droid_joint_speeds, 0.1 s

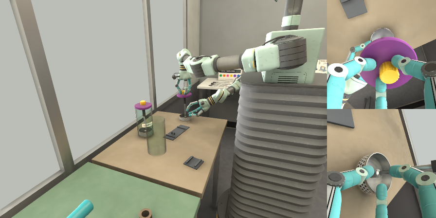R joints 31 42 -72 114 3 -60 146, 519 -124 59, 81 30 -50, 53 -73 44, 28, tips 0 -22 146, 19 11 147, -19 11 147. L joints 78 -13 -69 51 110 -126 -75, 553 -116 208, 0 1 -100, 100 3 0, 30, tips 0 26 147, 15 -10 145, -21 -13 146. Torso joints 440. Base. Camera 164 1009 520, 42 -84 -34, -90 -43 -5

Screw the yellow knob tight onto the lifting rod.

[0.00, 0.01, 0.01, 0.00, 0.00, 0.02, -0.01, 0.80, 0.000, 0.000, 0.000, 0.000, 0.000, 0.000, 0.000, 0.000, 0.000, 0.00, 0.00, -0.01, 0.01, 0.00, 0.01, 0.09, 0.79, 0.000, 0.000, 0.000, 0.000, 0.000, 0.000, 0.000, 0.000, 0.000, 0.000, 0.000, 0.000, 0.00]
